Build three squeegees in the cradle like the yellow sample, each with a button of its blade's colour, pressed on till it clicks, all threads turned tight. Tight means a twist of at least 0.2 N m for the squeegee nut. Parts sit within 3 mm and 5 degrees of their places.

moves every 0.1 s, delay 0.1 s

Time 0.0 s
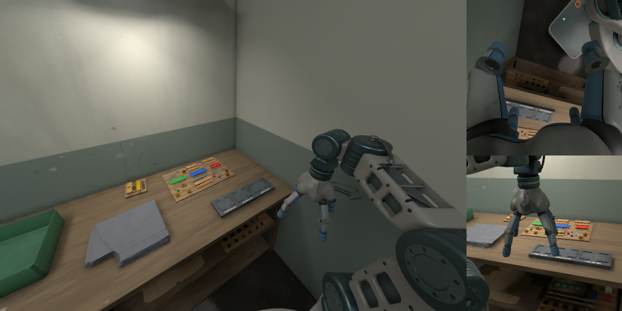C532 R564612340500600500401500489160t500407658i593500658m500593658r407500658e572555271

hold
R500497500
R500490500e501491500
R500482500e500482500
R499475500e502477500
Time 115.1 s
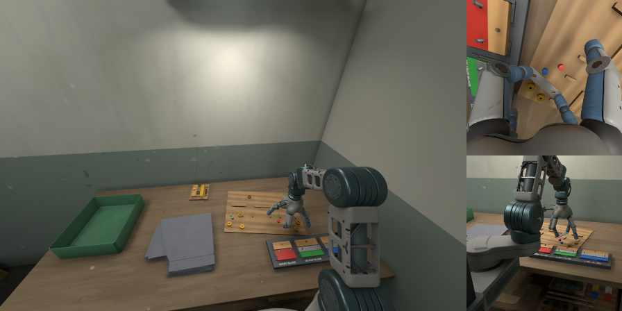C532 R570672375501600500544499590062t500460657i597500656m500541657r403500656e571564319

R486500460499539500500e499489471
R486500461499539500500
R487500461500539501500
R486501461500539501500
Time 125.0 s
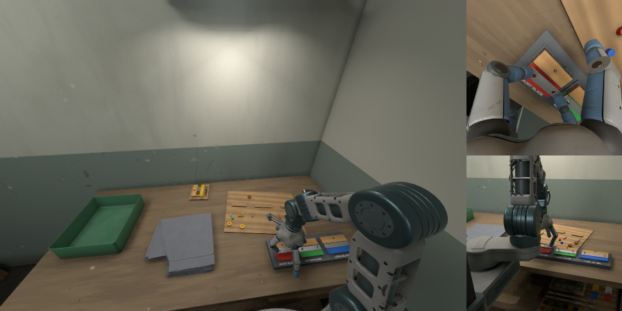C532 R558676343502600501599498512062t500460656i597500656m500542657r403500656e570557295

R500503500
R500505500
R500507500
R500508499
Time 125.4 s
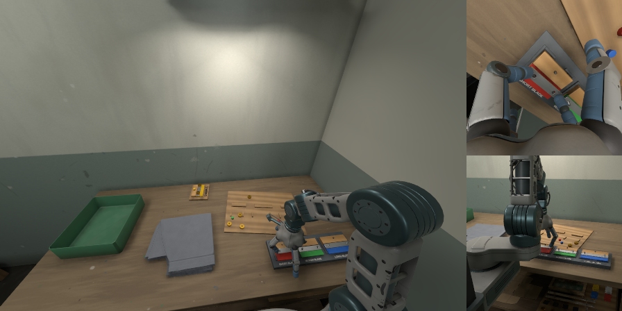C532 R558677343501600501599498512062t500460656i597500656m500542657r403500656e569557297

R500507500
R500505500
hold
hold
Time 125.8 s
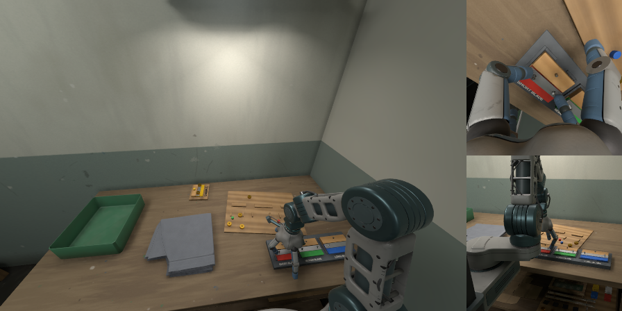C532 R558679343501600501599499512062t500460656i597500656m500542657r403500656e569558299

R500497500
R500492500
R500488500
R500488500
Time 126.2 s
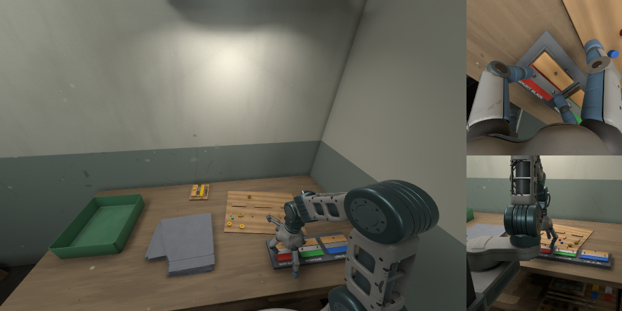C532 R558677343501600501599498512062t500460656i597500656m500542657r403500656e570557296

R500493500
hold
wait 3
R500501500
R500503500
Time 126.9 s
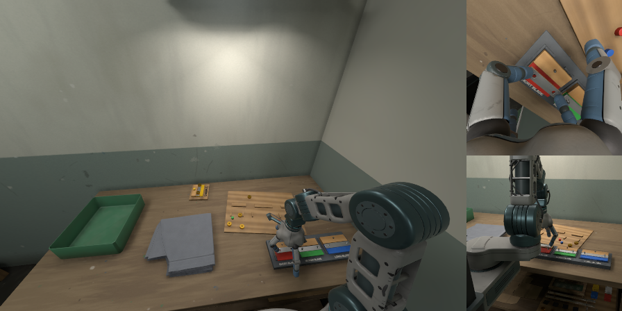C532 R558675343502600501599498512062t500460656i597500656m500542657r403500656e570557295

R500504500
R500505500
R500507500
R500508500
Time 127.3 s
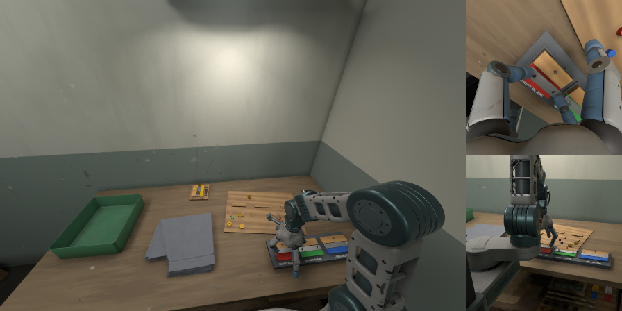C532 R558677343501600501599498512062t500460656i597500656m500542657r403500656e569557297

R500507500
R500505500
hold
hold
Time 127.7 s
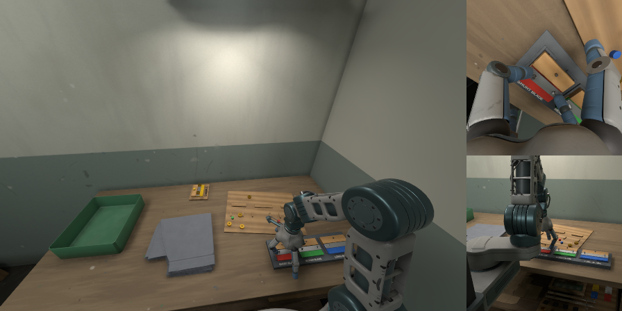C532 R558679343501600501599499512062t500460656i597500656m500542657r403500656e569558299

R500500500i501500500
R500499500t500508498i507500496m500484495r493500497
Rt500498500i518500489m500497499r486500492
R500497500t500492501i519500488m500506500r480500488
R498490502500499500500t500490501i518500488m500508500r485500490
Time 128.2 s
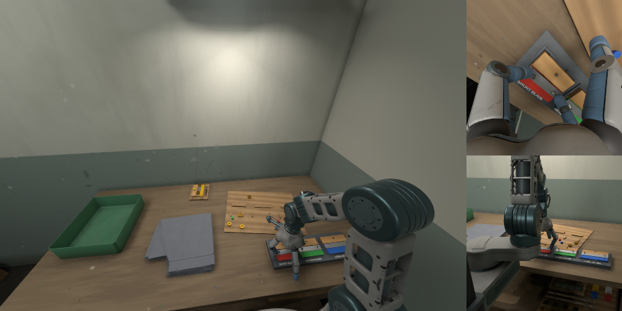C532 R558679342501600501599498512063t500459657i607500650m500541657r394500651e569558298

R494483506500496500500i513500490m500509501r488500491
R483485518500486500500t500497500m500505500r490500492
R473490530499474500500m500502500
R466496537499467500500e483509530
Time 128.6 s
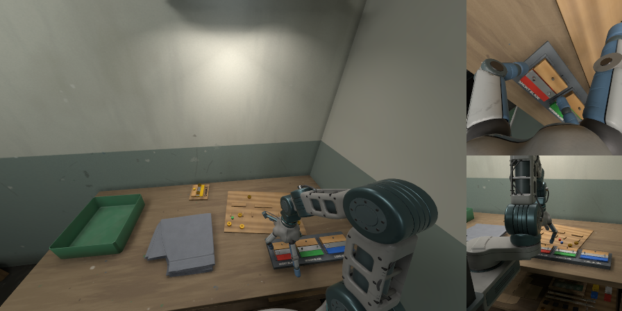C531 R553673348501600501597499526079t500451657i623500639m500549657r378500640e568557297

R464499539500465500500r499500499e481512532
R463500539500464500500
R463500541500464500500
R463500541500464500500
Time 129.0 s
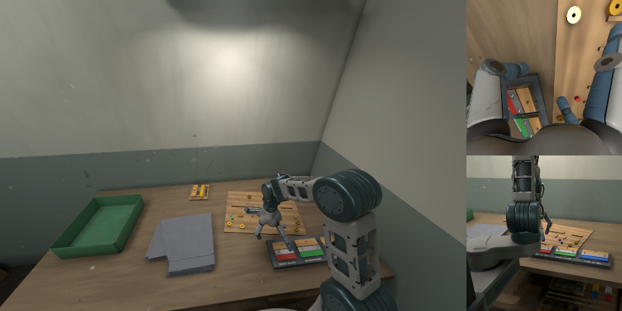C532 R536673367501600500566499575079t500451657i624500639m500549657r376500638e558563315

R463500540500465500500
R463501540500465501500
R463503540500465501500
R466505538501467500500
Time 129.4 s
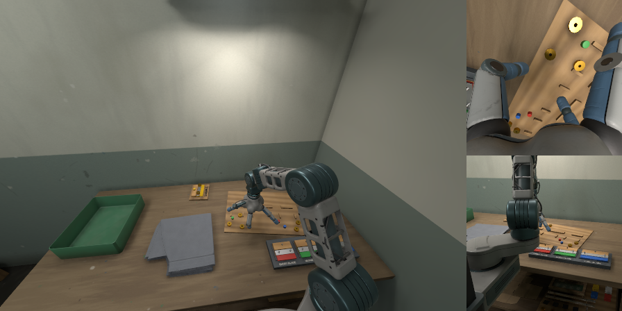C532 R520673384500600499519501598079t500451657i624500639m500549657r376500638e547570329

R470508533501472500500
R478511524501483500500
R486513515
R494508507
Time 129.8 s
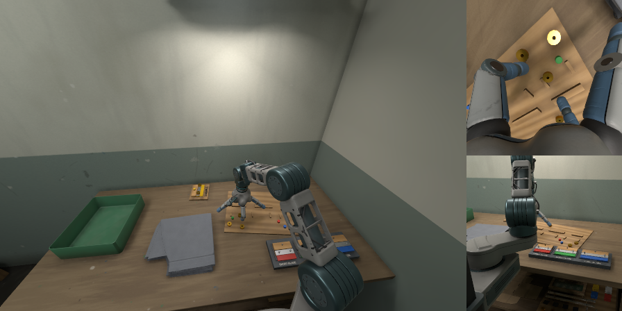C532 R511677394501600500492501600079t500451657i624500639m500549657r376500638e540575338

R498503502
R500500500500500501500
hold
hold
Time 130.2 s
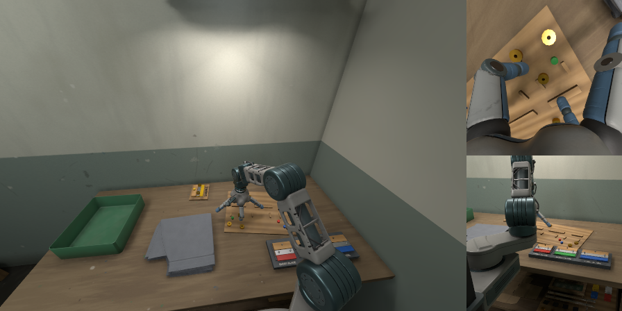C532 R510679395500600500492500600079t500451657i624500639m500549657r376500638e538577340

hold
R500501500t500512500m500488500
R501503500500499500500
R501504500t500512500m500488500
R501505500500499500500t500512500m500488500
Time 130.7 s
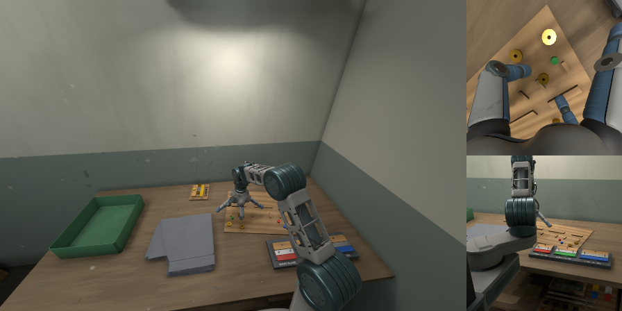C532 R510679395500600500491500600060t500461657i624500639m500540657r376500638e539578340

R500505500t500512500m500489500
R500505500500499500500t500510500m500489500
R500504500500498500500t500507497i499500501m500489496r502500502
R500504500t500502500i500500499m500496500r499500500
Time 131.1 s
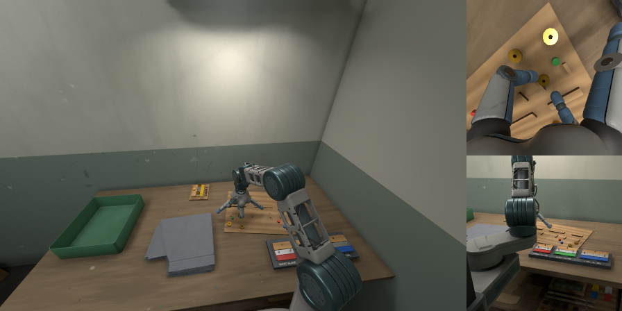C532 R510681395500600500489500599034t500474657i624500639m500528657r376500638e538579341

R500507500500499500500t500508497i499500501m500489496r502500502
R500510499500498500500t500515493i496500504m500478489r504500503e500506501
R501510499t500502499i501500500m500497499r501500500e501507501
R501508500t500493503m500508504r498500498
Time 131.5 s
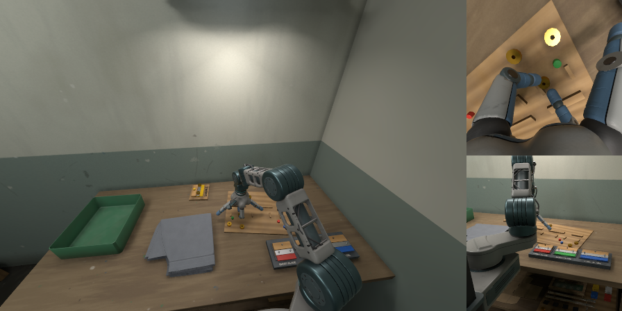C532 R510685395500600500487500599008t500485652i622500640m500512651r379500641e538580341

Rt500489506m500515508
Rt500490505
Ri501500499m500504502
Rt500498501
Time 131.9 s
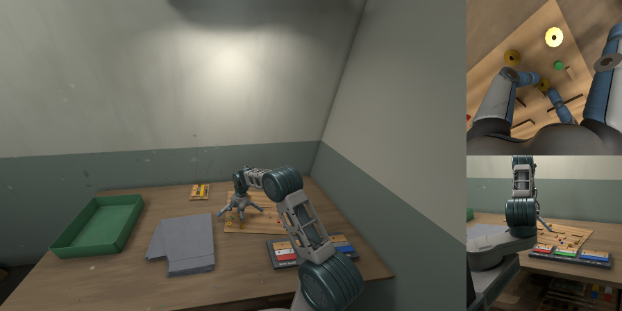C532 R510686395500600500487500599032t500474658i623500639m500525658r376500638e538581342

Rm500499499
Rt500501500
R500497500
R500489500t500502499
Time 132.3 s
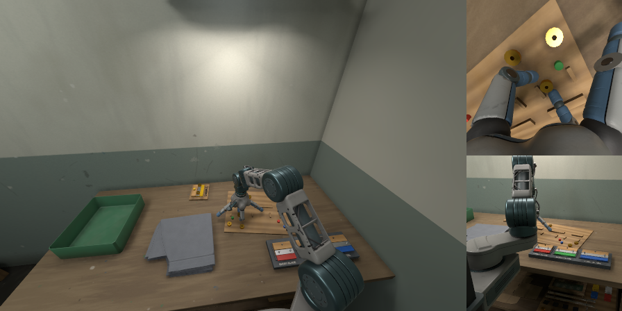C532 R510686395500600500487500599032t500474659i624500638m500525657r376500638e538581342

R500483500
R500482500
R500487500
hold
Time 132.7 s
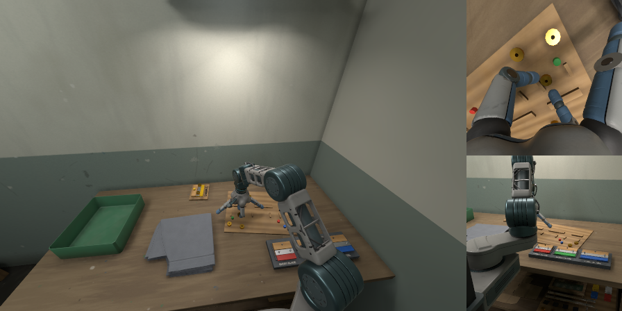C532 R510680395500600500487500599030t500475658i624500638m500524657r376500638e539578340

hold
hold
R499507501500501500500
R498513502500503500500
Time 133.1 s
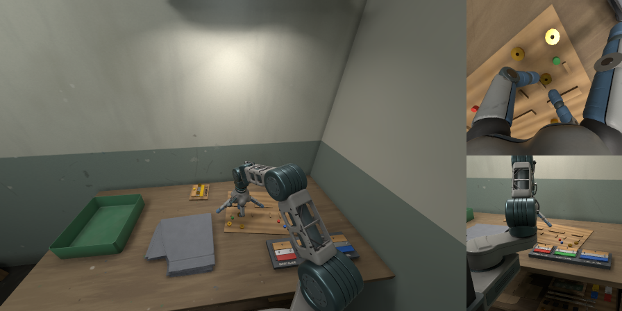C532 R510680396500600500487500599030t500475658i624500638m500524657r376500638e539578340

R498515502
R499512502501502500500
R500509501
R500507500
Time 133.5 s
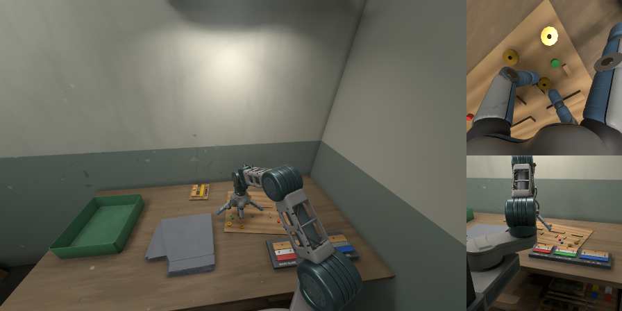C532 R510685396500600500490500600030t500475658i624500638m500524657r376500638e537581342

hold
hold
R500500500
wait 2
Rt500502499m500499499
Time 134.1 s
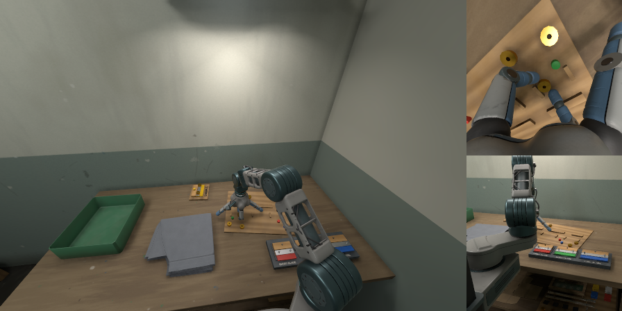C532 R510686396500600500490500600030t500475658i624500638m500524657r376500638e537581342

Rt500506498i499500501m500493497r503500503
Rt500510496i496500504m500487494r507500506
Rt500503501i500500499m500498501r499500500
Rt500498501m500503502r498500498
Rt500502499i500500499m500496499r501500500
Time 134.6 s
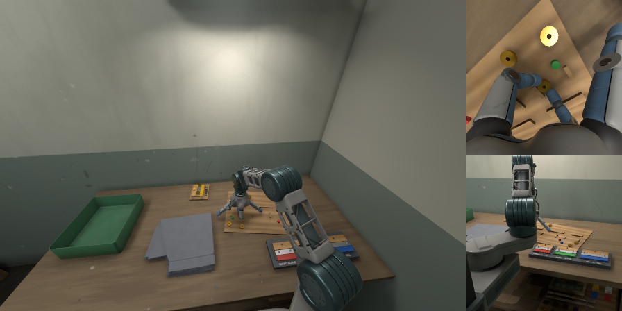C532 R510686396500600500490500600021t500480657i622500640m500520656r378500640e537581342

Rt500510495i496500504m500486493r506500505
Rt500512495i493500506m500483492
Rt500510496i493500505m500486493r507500505
Ri493500505r507500505
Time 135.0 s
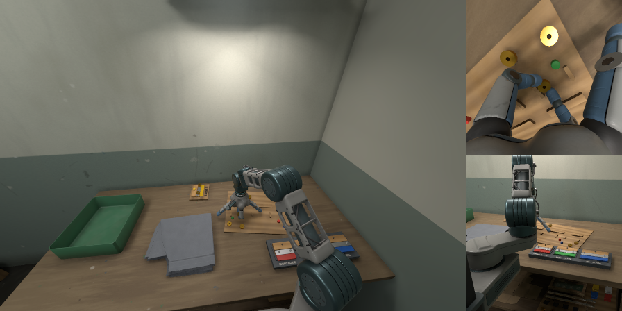C532 R510686396500600500490500600018t500482656i619500643m500519656r382500644e537581342

R502495499i493500505m500485493r507500505
R506486498500499500500i493500505r507500505
R517483495500496500500i493500505r507500505
R533488490500492500500i493500505r507500504
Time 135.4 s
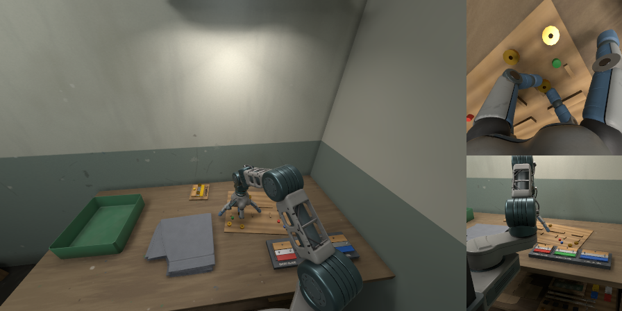C532 R511683396500600501489499599018t500482656i610500649m500519656r391500649e540578340

R545494485499488500500i493500504r507500504
R549498483499487500500
R549499484500487500500r506500503e531493482
R550500484500486499500i496500502
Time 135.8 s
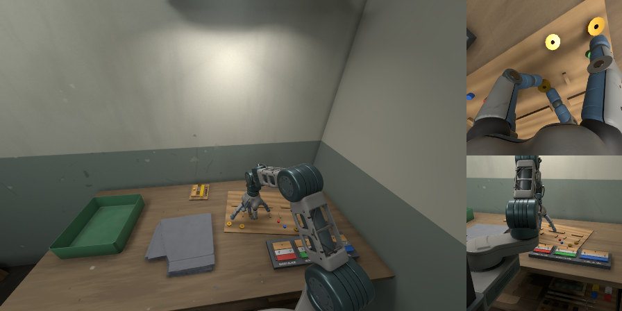C532 R530681389500600500472500596018t500482656i603500653m500519656r398500654e553573333

R551499483500486500500i495500502r504500502
R550500483499487500500
R550500484500487500500
R550499484500487499500
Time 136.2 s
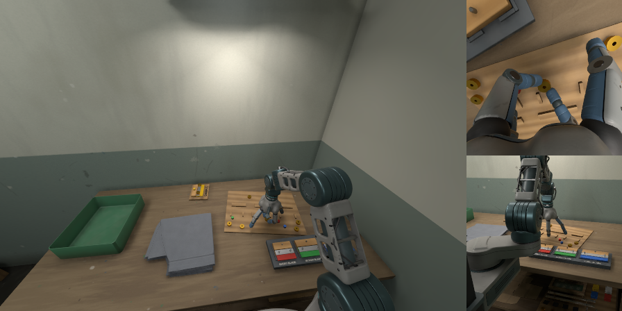C532 R551680382500600500453500588018t500482656i598500655m500519656r402500656e565570325

R550496483500487499500
R550492484500487500500
R550489484499487500500
R550487484499486499500
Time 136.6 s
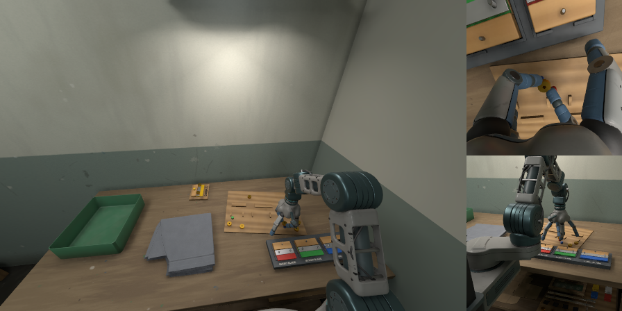C532 R573678375500600501437499578018t500482656i598500655m500519656r402500656e575567317

R549487483500486499500
R550489483500487500500
R550492483500487500500e523502482
R550496484500487500500
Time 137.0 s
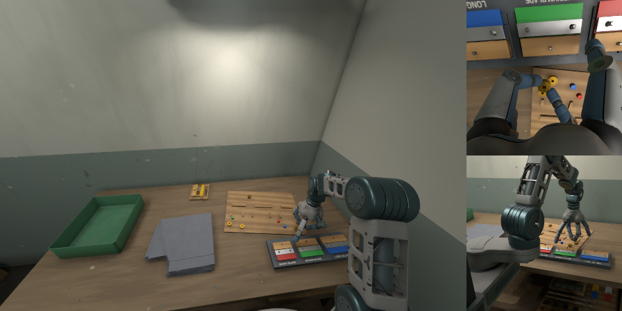C532 R591673369500600500424500565018t500482656i598500655m500519656r402500656e582566311

R550499484500487499500
R549501484500486499500
R548501485500487500500
R548500484500490500500
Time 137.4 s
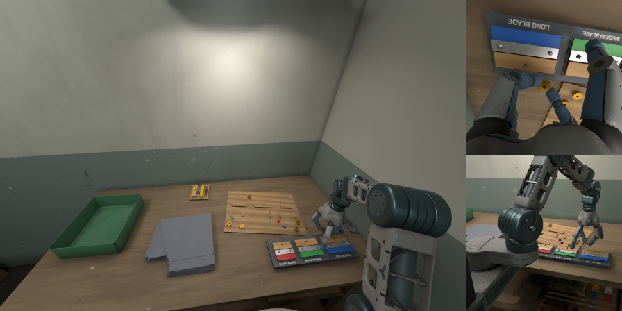C532 R615673361500600500411500547018t500482656i598500655m500519656r402500656e594568304

R541502486500494499500
R531503490
R519502494
R509501497
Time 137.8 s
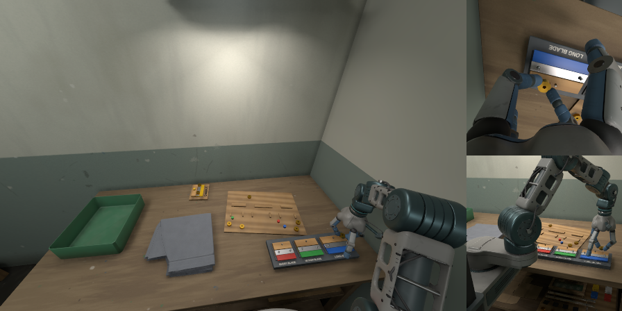C532 R630674356500600500408500540018t500482656i598500655m500519656r402500656e599570303

hold
hold
hold
R501501495
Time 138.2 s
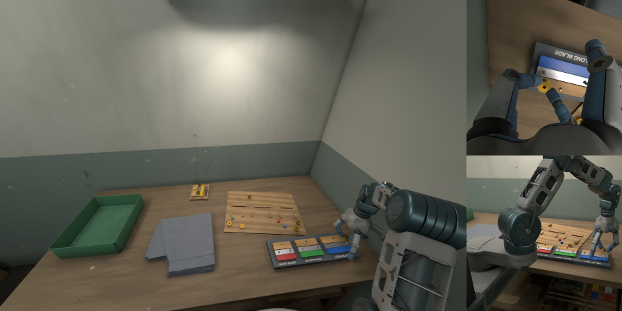C532 R632674355500600500408500540018t500482656i598500655m500519656r402500656e600570302

R503501490
R503502490
R502502494
R501503498
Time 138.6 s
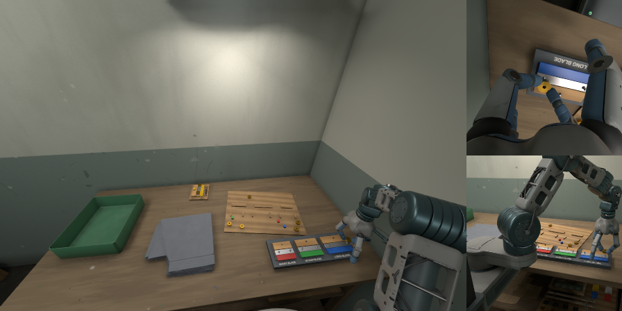C532 R633675351500600500408500540018t500482656i598500655m500519656r402500656e601570300

R501503499
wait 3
R499500500
hold
hold
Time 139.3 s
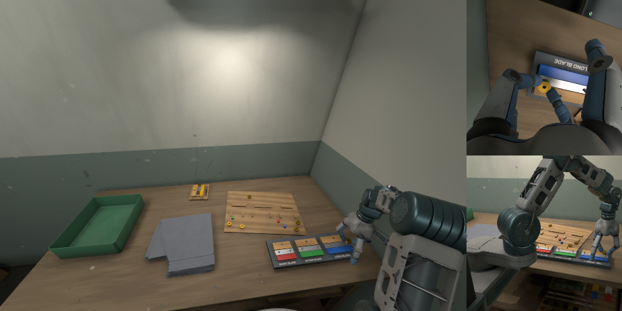C532 R633676351500600500408500540018t500482656i598500655m500519656r402500656e601570301

R500501500
R500503500
R500505500
R500505500
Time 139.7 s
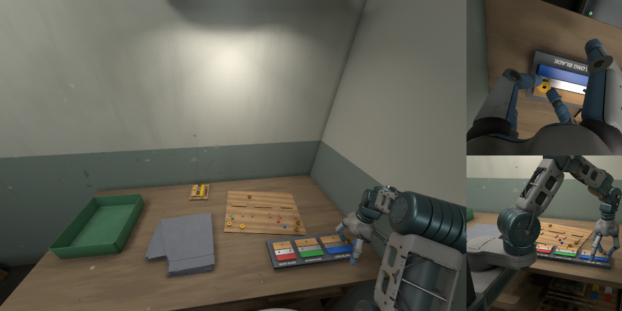C532 R633677351500600500408500540018t500482656i598500655m500519656r402500656e601570301

R500504500
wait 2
R500501500t500507497m500489495
Rt500502499m500496498
R500500500t500499500m500501500
Rt500497500m500503500
Rt500496500m500504500
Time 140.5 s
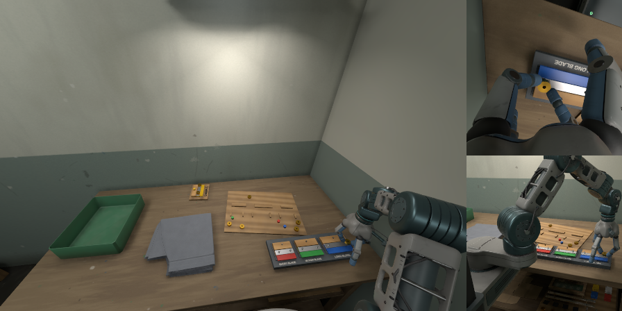C532 R633678351500600500408500540021t500480656i598500655m500520656r402500656e601571301

hold
Rt500497500i506500497r494500497
Rt500497501i516500491m500503501r485500491
R500498500i518500489r483500490
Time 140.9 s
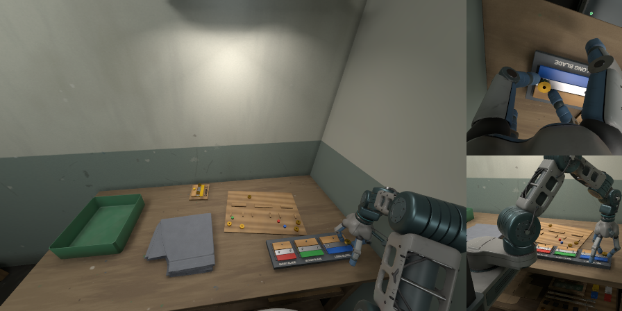C532 R633678351500600500408500540028t500476657i603500653m500523656r397500653e601571301

R500493500t500498501i514500491r483500489
R500487500i511500492m500502501r487500491
R500484500i508500494r491500492
R500485500i507500494r494500495
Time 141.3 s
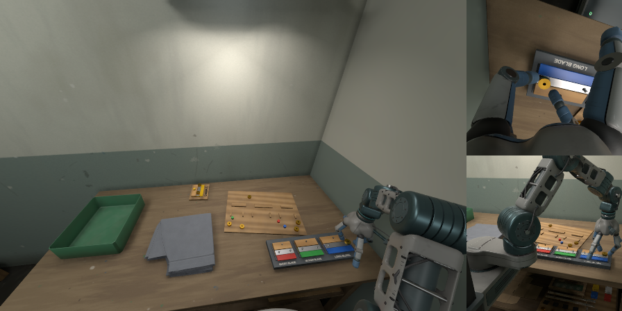C532 R634673351500600501408500540032t500474657i619500642m500526657r380500642e600569300

R500491500i505500496
Rr498500498
hold
hold
Rt500496501i499500501m500504501r501500501
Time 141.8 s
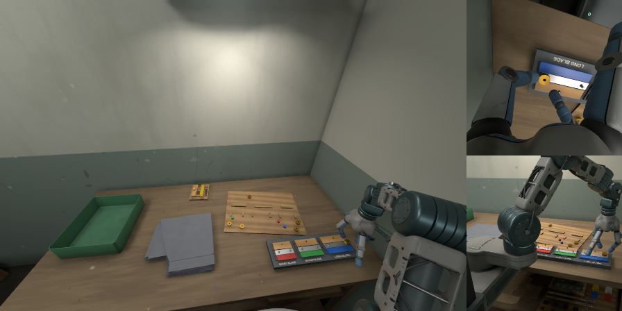C532 R634671351500600500408500540033t500474657i624500638m500526658r376500638e600568299

Rt500480505i492500507m500520505r508500506
Rt500460506i481500514m500544506r519500514
Rt500447501i474500517m500558500r526500516
Rt500453495i476500513m500550495r523500513
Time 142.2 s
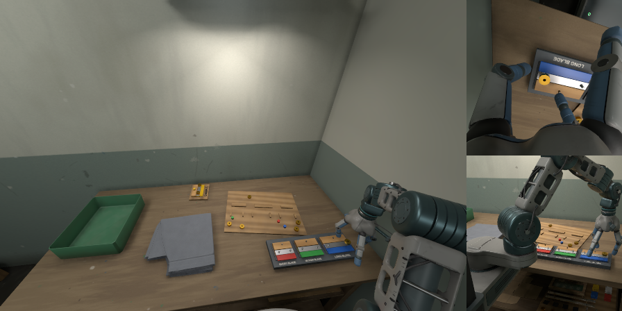C532 R634671351500600500408500540088t500446664i613500647m500553664r387500647e600568299

Rt500470493
Rt500487496
hold
hold
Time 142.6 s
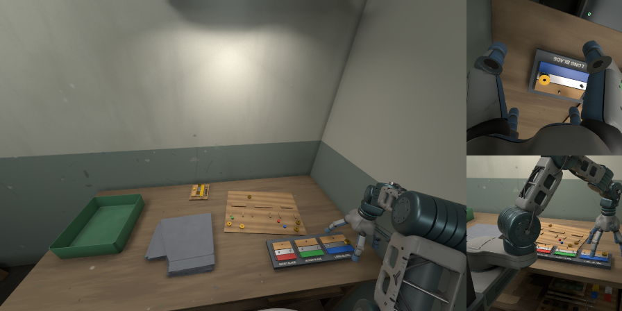C532 R634671351500600500408500540160t500407657i594500657m500593658r406500657e600568299

R500500500500493500500t500512500i487500500m500489499r513500500
R500501500500486500500
R500501500500483500500t500511500i488500500m500489500r512500500
R500501500500483500500t500511500i488500500m500489500r511500500e502504498
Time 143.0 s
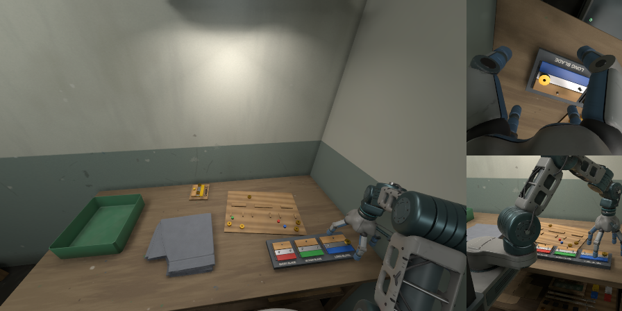C532 R634671351500600500404500528147t500418658i583500657m500583658r417500658e600568299

R499501500500484500500t500511500i488500500m500488500r512500500
R499502499500484500500t500511500i488500500m500489500r512500500
R500502500500484500500t500511500i488500500m500489500r511500500
R500501500500484500500t500511500i488500500m500489500r511500500
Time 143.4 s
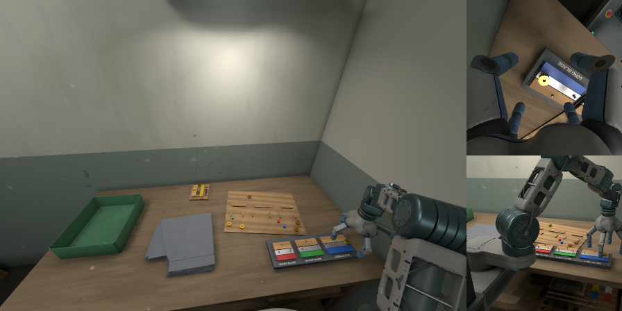C532 R633672351500600500400500500119t500432658i568500657m500570658r431500658e601570298

R500501500500484500500t500511500i488500500m500489500r511500500
R500501500500483500500t500511500i488500500m500489500r511500500
R500501500500483500500t500512500i488500500m500489500r512500500
R500501500500484500500t500512500i488500500m500488500r512500500
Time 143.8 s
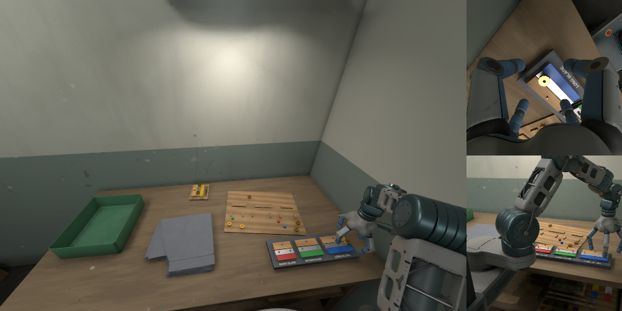C532 R634673351500600500403500475092t500446658i554500658m500557658r444500658e601570298

R500502500500484500500t500512500i488500500m500488500r512500500
R500502500500484500500t500513500i488500500m500488500r512500500
R500501500500484500500t500513500i488500500m500487500r513500500
R499501500500485500500t500513500i488500500m500487500r513500500
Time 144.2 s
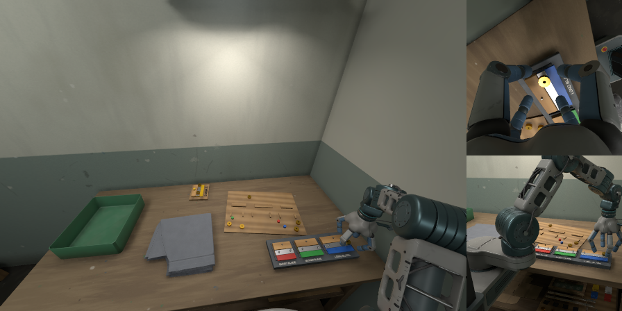C532 R634673351500600500410500456066t500460658i542500658m500545658r456500658e601570299

R499505500500490500500i488500500m500487500r513500500
R500509500t500506500i494500500m500487500r511500500
R501510500t500504500i494500500m500494500r506500500
R500508500t500502499i498500499m500498499r502500499
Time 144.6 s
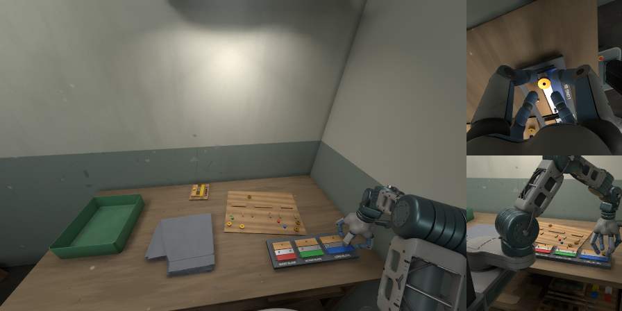C532 R634676351500600500416500445038t500472658i530500658m500529658r471500658e602572300

R499505500t500506498i491500497m500493497r507500497
R500503500t500501500i498500500m500498500r502500500
hold
Rm500501501
